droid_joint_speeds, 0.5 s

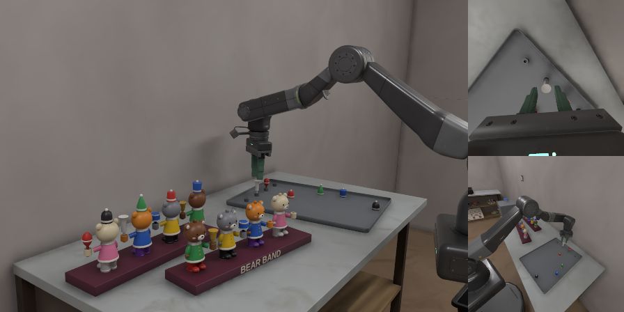R joints 13 66 40 0 73 -56, 735 -216 81, 0 0 -100, 68 -73 0, 34. Torso joints 441. Base. Camera 254 1192 458, 37 -91 -21, -93 -38 2

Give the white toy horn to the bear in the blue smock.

[0.00, 0.04, 0.03, 0.00, -0.07, 0.00, 0.69, 0.000, 0.000, 0.000, 0.000]
